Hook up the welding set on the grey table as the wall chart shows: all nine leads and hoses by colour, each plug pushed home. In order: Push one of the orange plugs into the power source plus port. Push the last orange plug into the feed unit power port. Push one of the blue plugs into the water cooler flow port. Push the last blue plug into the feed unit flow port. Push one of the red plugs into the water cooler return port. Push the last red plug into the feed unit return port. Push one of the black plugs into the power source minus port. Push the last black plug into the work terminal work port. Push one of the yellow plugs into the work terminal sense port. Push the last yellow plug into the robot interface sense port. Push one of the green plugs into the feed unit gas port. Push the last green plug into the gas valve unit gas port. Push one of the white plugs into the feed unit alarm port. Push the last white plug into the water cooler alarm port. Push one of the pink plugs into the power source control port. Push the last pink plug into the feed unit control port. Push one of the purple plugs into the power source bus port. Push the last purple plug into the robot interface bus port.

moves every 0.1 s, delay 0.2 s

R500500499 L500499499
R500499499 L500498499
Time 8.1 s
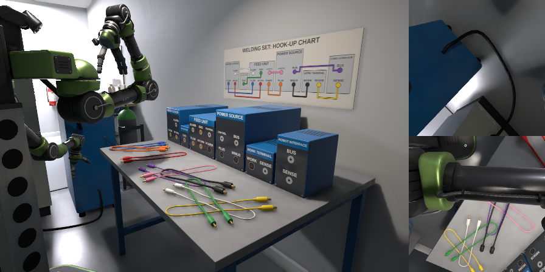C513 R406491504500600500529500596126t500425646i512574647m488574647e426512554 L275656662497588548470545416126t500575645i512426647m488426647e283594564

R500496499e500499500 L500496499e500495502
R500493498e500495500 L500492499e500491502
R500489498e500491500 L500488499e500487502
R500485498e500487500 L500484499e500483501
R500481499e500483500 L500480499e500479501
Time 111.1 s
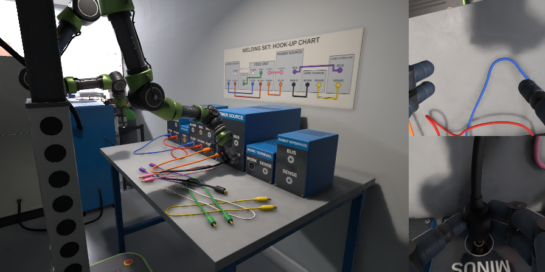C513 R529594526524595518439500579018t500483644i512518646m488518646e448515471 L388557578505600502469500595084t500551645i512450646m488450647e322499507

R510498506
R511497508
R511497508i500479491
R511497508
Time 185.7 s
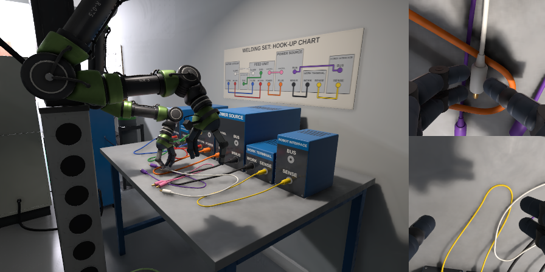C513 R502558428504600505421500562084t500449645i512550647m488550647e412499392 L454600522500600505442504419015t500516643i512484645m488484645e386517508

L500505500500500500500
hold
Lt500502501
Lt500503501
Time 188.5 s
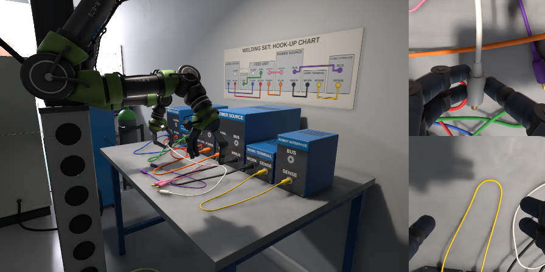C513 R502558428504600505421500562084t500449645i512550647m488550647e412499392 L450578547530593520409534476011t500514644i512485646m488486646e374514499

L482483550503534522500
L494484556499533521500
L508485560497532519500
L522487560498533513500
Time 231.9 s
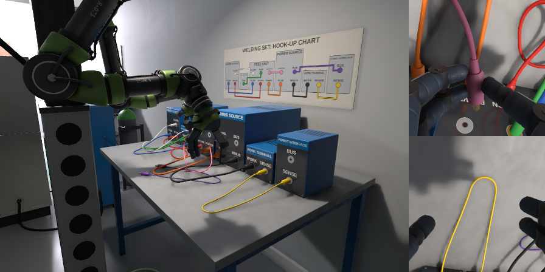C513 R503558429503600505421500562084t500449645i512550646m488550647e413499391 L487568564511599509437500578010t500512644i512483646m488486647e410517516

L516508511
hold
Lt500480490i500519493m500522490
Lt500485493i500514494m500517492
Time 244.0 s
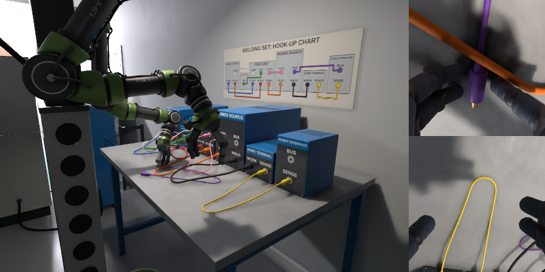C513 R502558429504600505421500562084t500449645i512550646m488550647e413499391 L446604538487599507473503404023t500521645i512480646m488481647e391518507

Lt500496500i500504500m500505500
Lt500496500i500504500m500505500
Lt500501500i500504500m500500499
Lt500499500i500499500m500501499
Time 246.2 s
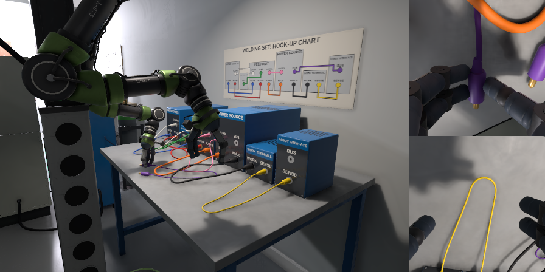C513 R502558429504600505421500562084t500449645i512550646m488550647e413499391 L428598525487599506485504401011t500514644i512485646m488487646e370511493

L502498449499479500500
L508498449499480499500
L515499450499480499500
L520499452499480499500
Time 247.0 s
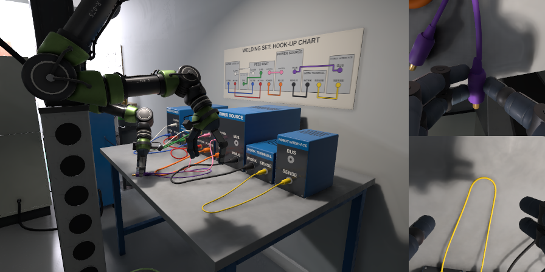C513 R502558429504600505421500562084t500449645i512550646m488550647e413499391 L433597492486599500530504405011t500514644i512485646m488487646e357508518

L508499484499494499500
L504499492
L501500498499499500500
hold
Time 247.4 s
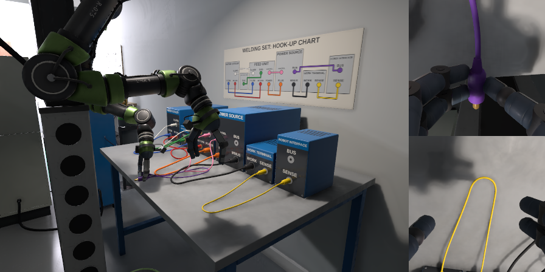C513 R502558429504600505421500562084t500449645i512550646m488550647e413499391 L437597483486599498541504409011t500514644i512485646m488487646e361509524

L500500500
hold
L501491499500502500500
L501476498500505500500
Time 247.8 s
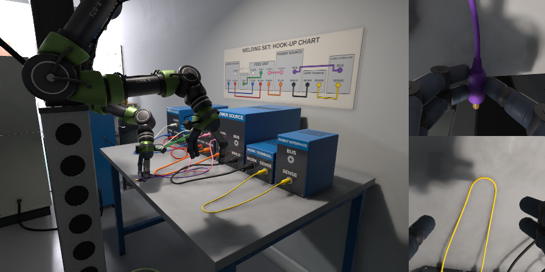C513 R502558429504600505421500562084t500449645i512550646m488550647e413499391 L437597483486599497541503409011t500514644i512485646m488487646e361510524

L505459498500512500500
L511447499500521500500
L521444502500530500500
L530448505499536500500
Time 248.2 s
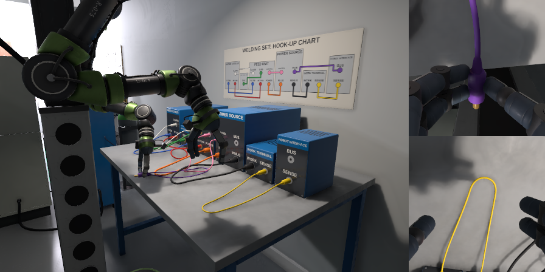C513 R502558429504600505421500562084t500449645i512550646m488550647e413499391 L438588483486599498533503406011t500514644i512485646m488487646e361510523

L539456508499540500500
L545464511499542499500
L548471514500540493500t500477488i500521490
L548477517499534482500
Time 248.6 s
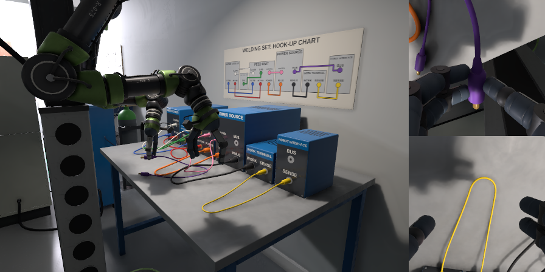C513 R502558429504600505421500562084t500449645i512550646m488550647e413499391 L448571484488599503491502400011t500514644i512485646m488487646e375515517

L547483519499531474500
L544489520502531471500
L541494519507534472500
L537497517512536475500
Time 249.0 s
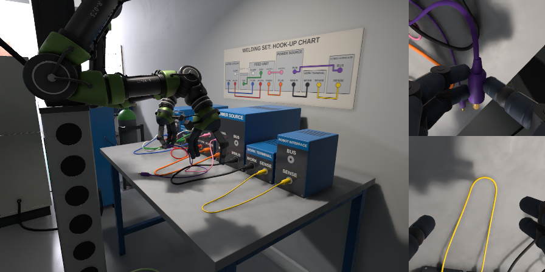C513 R502558429503600505421500562084t500449645i512550646m488550647e413499391 L466563490511599503452508413011t500514644i512485646m488487646e383517514

L534499516515537479500
L530501514518537483500
L526501513519536486500
L523501511519534490500
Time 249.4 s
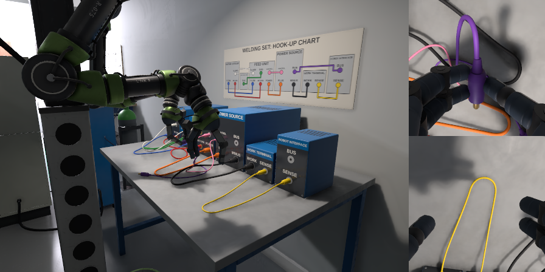C513 R502558429504600505421500562084t500449645i512550646m488550647e413499391 L480562497541591505426536443011t500514644i512485646m488487646e385517514

L522501511518532493500
L521501510518531495500
L520501510518530497500
L520501510518530499500
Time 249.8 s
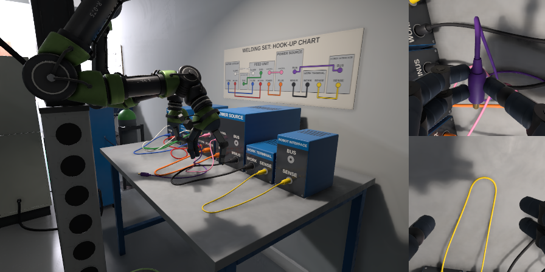C513 R502558429504600505421500562084t500449645i512550646m488550647e413499391 L488562501554584504417554486011t500514644i512485646m488487646e389518514

L522501511519530501500
L524502512519530504500
L527503514520531508500
L531504517520533512500
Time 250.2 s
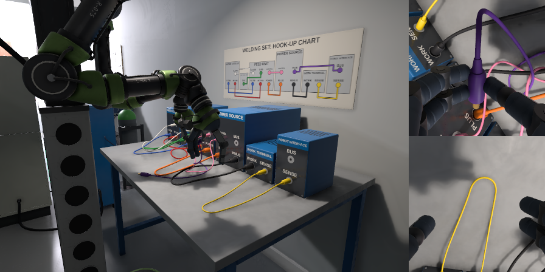C513 R502558429504600505421500562084t500449645i512550646m488550647e413499391 L496563505556583502420553529011t500514644i512485646m488487646e396518513

L536507521520533517500
L542510525518531523500
L544513528514525526500
L544514528509517527500
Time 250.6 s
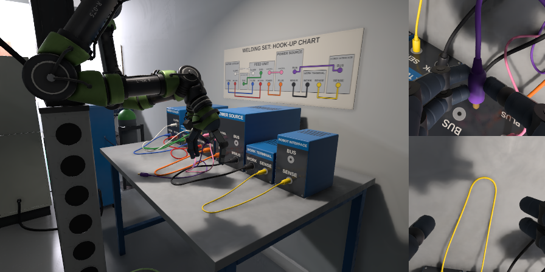C513 R502558429504600505421500562084t500449645i512550646m488550647e413499391 L507565511543590503433529568011t500514644i512485646m488487646e414517510

L539513526505508522500
L532511522503502514500
L521508516501500507500
L510504509
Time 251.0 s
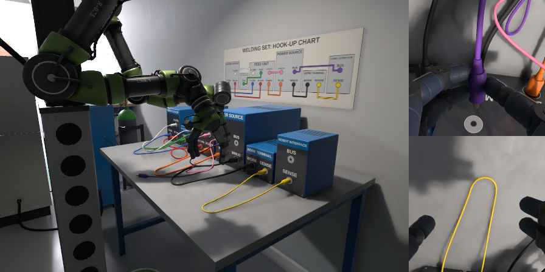C513 R503558429503600505421500562084t500449645i512550646m488550647e413499391 L522571521515599507443503582011t500514644i512485646m488487646e440509509

hold
hold
hold
hold
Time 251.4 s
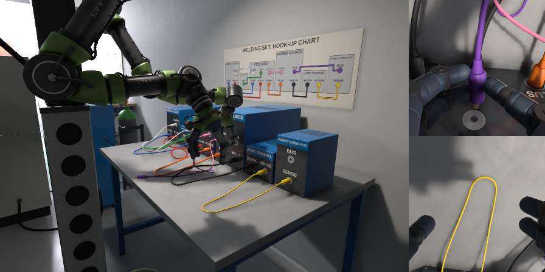C513 R502558429503600505421500562084t500449645i512550646m488550647e413499391 L526572524511599507443500582011t500514644i512485646m488487646e444506510

hold
hold
hold
L498500500
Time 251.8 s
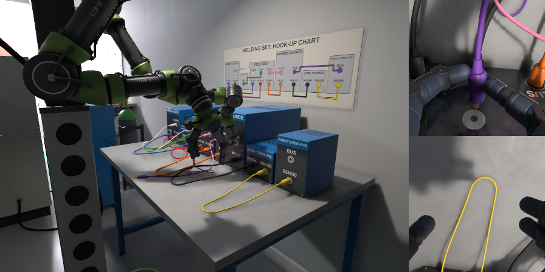C513 R502558429503600505421500562084t500449645i512550646m488550647e413499391 L526572524511599507443500582011t500514644i512485646m488487646e444506510

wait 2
L501498502501502499500
L503498504502503498500
L506497506502504498500
L507498507501504499500t500478489m500523489
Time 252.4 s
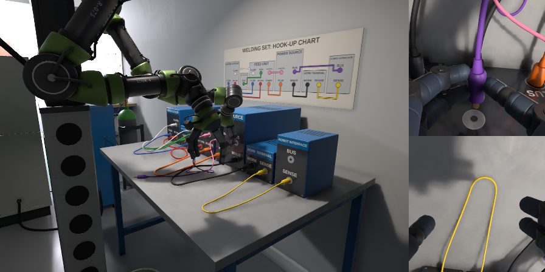C513 R502558429503600505421500562084t500449645i512550646m488550647e413499391 L526572525512599508444500583011t500514644i512485646m488487646e444507510

L508498508501503499500
L508498508
L509498507
L509498507
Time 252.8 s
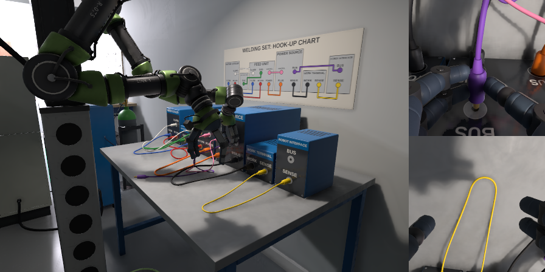C513 R502558429503600505421500562084t500449645i512550646m488550647e413499391 L529572527513599509447499585011t500514644i512485646m488487646e446506511

L509498508
L509498508
L509497507
L508497507
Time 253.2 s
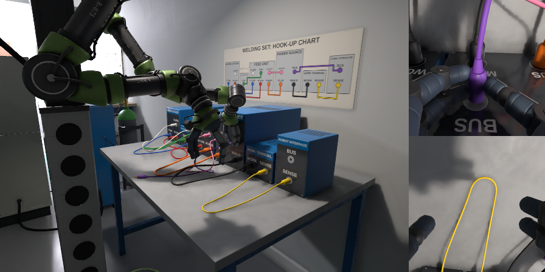C513 R502558429504600505421500562084t500449645i512550646m488550647e413499391 L531572529512599509448499585011t500514644i512485646m488487646e449504511

L507498506
L506499505
hold
L505498504t500476487i500519492m500521490
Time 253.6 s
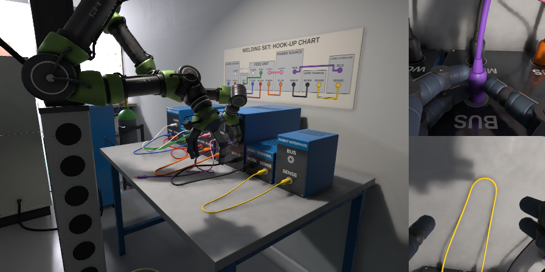C513 R502558428504600505421500562084t500449645i512550646m488550647e413499391 L532572529512599509448499585011t500514644i512485646m488487646e450503511

L501498502
L498498500
L496499499
L495499498
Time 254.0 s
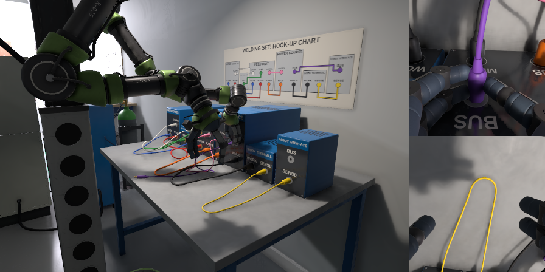C513 R502558429503600505421500562084t500449645i512550646m488550647e413499391 L532572529513599509448499585011t500514644i512485646m488487647e449504511

hold
hold
hold
L498499500
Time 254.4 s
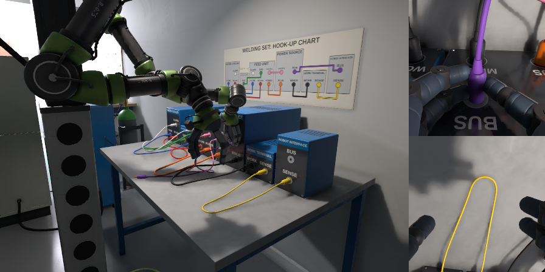C513 R503558429503600505421500562084t500449645i512550646m488550647e413499391 L532572529514599509447499585011t500514644i512485646m488487647e448504511

L498499500500500500500
hold
hold
Rt500507500i500493500m500494500 L497499499t500485493i500512495m500513494
Rt500512500i500488500m500488500 L496499498t500497499i500502499m500502499
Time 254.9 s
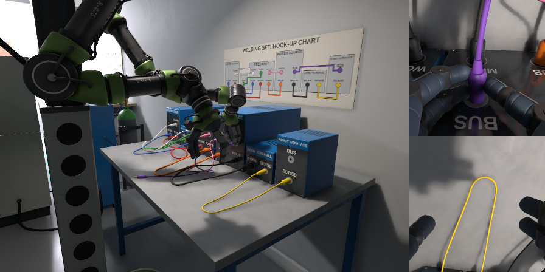C513 R502558429503600505421500562084t500449645i512550646m488550647e413499391 L532572529514599509447499585011t500514644i512485646m488487647e448504511

Rt500512500i500488500m500488500 L495499498t500501500i500499500m500499500
Rt500512500i500488500m500488500 Lt500502500i500498500m500498500
Rt500512500i500488500m500488500 Lt500503500i500497500m500497500
R499499499t500507500i500493500m500493500 Lt500506500i500494500m500492500
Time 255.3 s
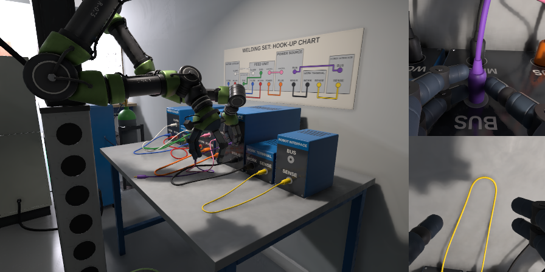C513 R503558429503600505421500562062t500460645i512539646m488540647e413499391 L532572529514599509447499585014t500516645i512484646m488485647e447505511

Rt500506499i500495499m500495499 Lt500515501i500486501m500484500
Rt500502500i500499500m500498500 Lt500522501i500478501m500478500
Rt500505499i500496499m500496499 Lt500527500i500474500m500474499
Rt500514496i500489498m500488498 Lt500521500i500479500m500479500
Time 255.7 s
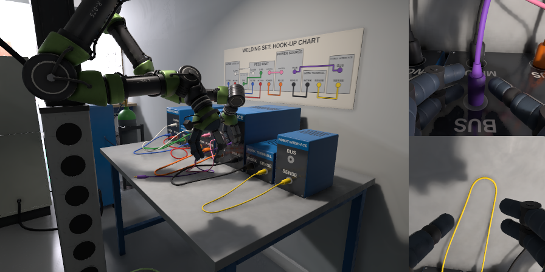C513 R502558429503600505421500562043t500470645i512530646m488531646e413499392 L531572528514599509447499585035t500526645i512474647m488474647e447505511

Rt500501500i500500501m500499500
Rt500507498i500494499m500494499 Lm500494500
Rt500494502i500503501m500503501 Lt500502500
hold
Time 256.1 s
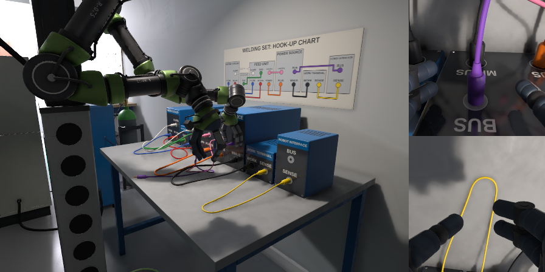C513 R503558429503600505421500562031t500477644i512525646m488525646e413499392 L531572528514599509447499585082t500550646i512451647m488451647e447505511

hold
hold
hold
hold
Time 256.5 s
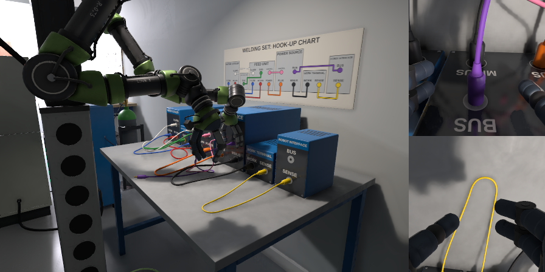C513 R503558429503600505421500562037t500473645i512526646m488526646e413499392 L531572528514599509447499585084t500551646i512450647m488449647e447505511

R501499506500498500500 L495494498
R508500519500495500500 L485484492
R517500534501490500500 L471474489500501499500
R525500548501485499500 L454470491500505496500
R529500557501480499500 L439474497500508495500
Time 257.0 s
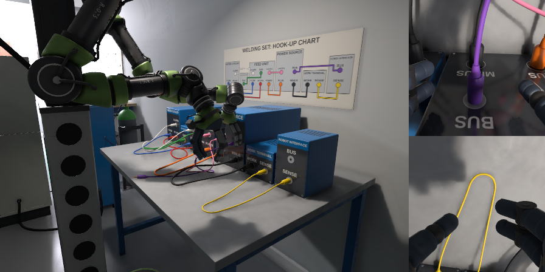C513 R505558434503600505418499557037t500473645i512527646m488526646e419502391 L527567526514599509448499585084t500551646i512450647m488449647e442507510

R531500562501477499500 L428482506500508496500
R531499564501475500500 L424489513500507499500
R532499564501473500500 L423494517500505502500
R530499565502471499500 L424496518500504504500
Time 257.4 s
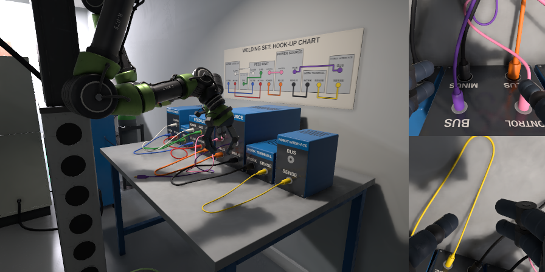C513 R516558455502600507406499535037t500473645i512527646m488526646e437512398 L505560527520598508455502590084t500551646i512450647m488449647e417516511

R525500565502470499500 L424497519499503506500
R514500566503470499500 L424498519499502507500
R499500566503469500500 L424498518498502507500
R483500564502469500500 L424498518499503506500
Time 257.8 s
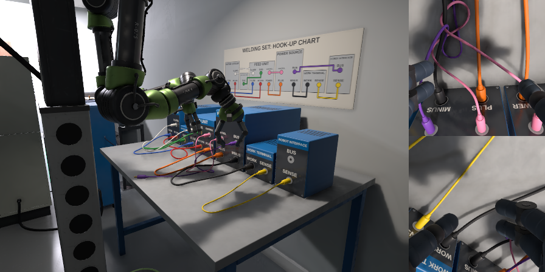C513 R525559478499600508400499500037t500473645i512527646m488526646e451517410 L479559533514599506459501591084t500551646i512450647m488449647e393518512

R471500561502468500500 L424497518499504505500
R463501558502468500500 L425497518499505504500
R460501557503468501500 L425497517500505503500
R458501555503468501500 L427497516500505502500
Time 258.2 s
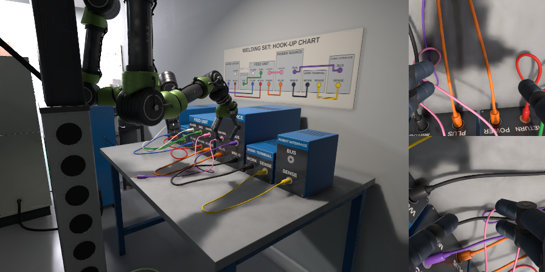C513 R518559500496600509407500462037t500473645i512527646m488526646e458518416 L452558540508600503463500593084t500551646i512450647m488449647e370513508

R455501552502468501500 L432498515500504502500
R450501546502469501500 L441498513
R442501535502470502500 L453498510501502501500
R436501523502470502500 L466498507
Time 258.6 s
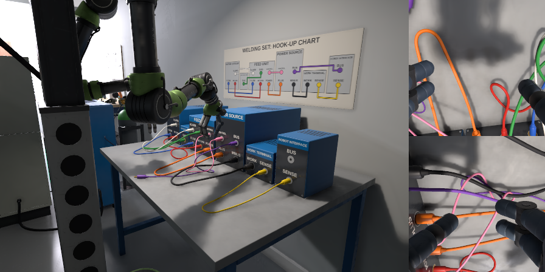C513 R502559519492599508428500430037t500473645i512527646m488526646e462518423 L428558545506600501468501595084t500551646i512450647m488449647e353503490

R431501510502471502500 L480499504
R428501501501472502500
R427501496501474502500
R429501494500476502500
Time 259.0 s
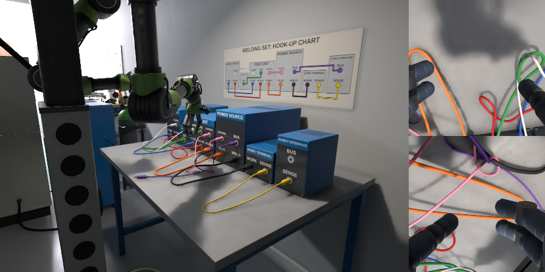C513 R479559525488599506457500410037t500473645i512527646m488526646e462518422 L419557547506600502469500595084t500551646i512450647m488449647e352498478

R434501494500479502500
R443500494500483502500
R454501494500488502500
R466501495500492502500
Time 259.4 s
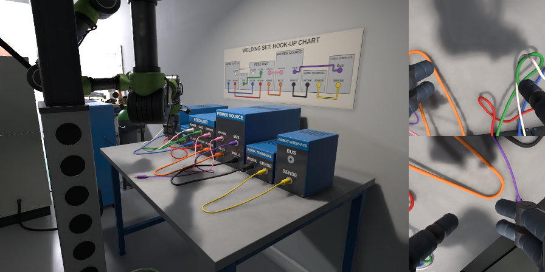C513 R456560523486599503482500402037t500473645i512527646m488526646e462518419 L419557547506600502469499595084t500551646i512450647m488449647e352498478

R480500497
R492500498
hold
R500500499
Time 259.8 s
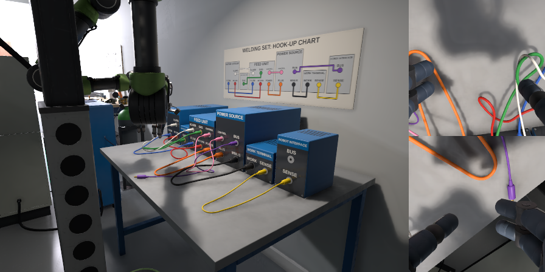C513 R447560522485599502489500401037t500473645i512527646m488526646e462518419 L419557547506600503469499595084t500551646i512450647m488449647e352498478

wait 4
L501499499
hold
hold
hold
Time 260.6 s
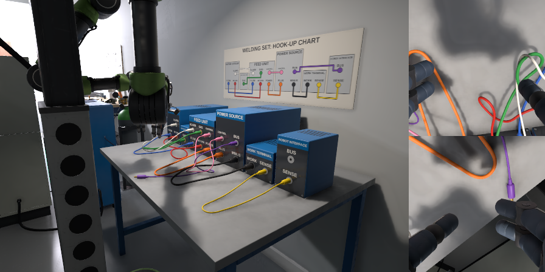C513 R447560522484599502489500401037t500473645i512527646m488526646e462518419 L419557547506600502469499595084t500551646i512450647m488449647e352498478

B498499500
B488496500
B472492500
L497499496500500500500 B460489500
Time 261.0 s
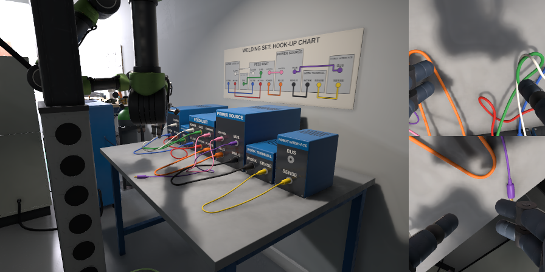C513 R447560521484599501489499401037t500473645i512527646m488526646e461518417 L419558547506600502469500595084t500551646i512450647m488449647e351498477

B456487500
R496498495501500499500 B459488500
B470491500
B487496500
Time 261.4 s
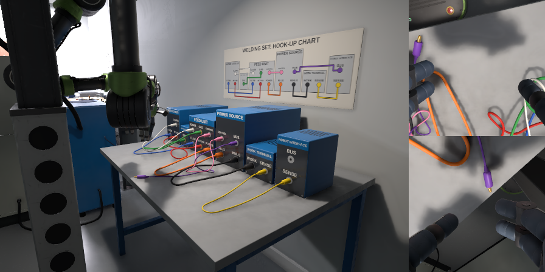C513 R433559505485599502489500401037t500473645i512527646m488526646e449518403 L405557530506600502469500595084t500551646i512450647m488449647e339498462

hold
hold
hold
L497498497
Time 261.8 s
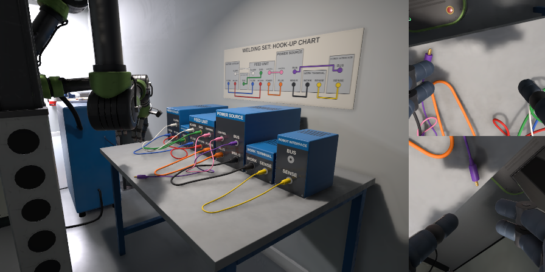C513 R433560504485599502489500401037t500473645i512527646m488526646e446518401 L405558529505600502469500595084t500551646i512450647m488449647e338499460

hold
R496498494
hold
hold
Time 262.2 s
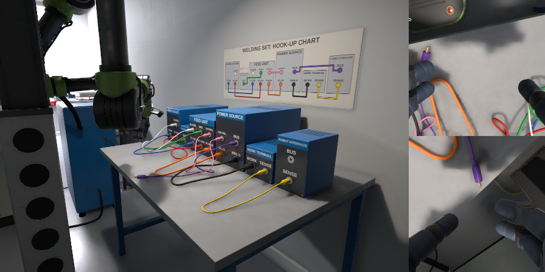C513 R431560503485599502489500401037t500473645i512527646m488526646e447518400 L404557528506600502469500595084t500551646i512450647m488449647e337498459

hold
hold
hold
hold
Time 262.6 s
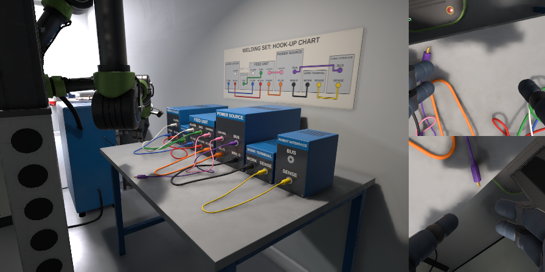C513 R432560504485599502489500401037t500473645i512527646m488526646e447518400 L405557529506600502469500595084t500551646i512450647m488449647e337499460

R499513499
R498528500499500500500
R498544500
R498551501498499500500
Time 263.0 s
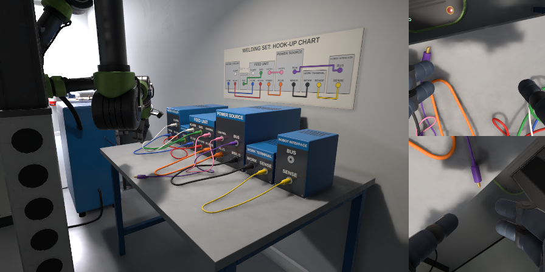C513 R432564504485599501489500401037t500473645i512527646m488526646e447518400 L404557529506600502469500595084t500551646i512450647m488449647e337499460

R498552500
R498548500499499500500
R498540500
R498531500499500499500
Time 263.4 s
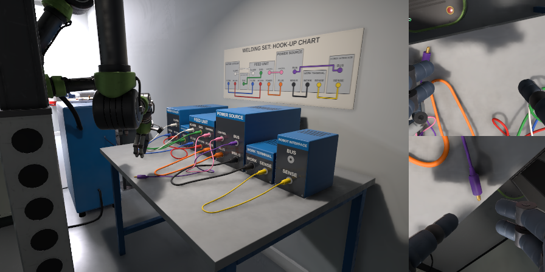C513 R431581504485599499490497401037t500473645i512527646m488526646e447518401 L404557529506600502469500595084t500551646i512450647m488449647e337499460

R499519500
R500509500500500500500
hold
R500500499
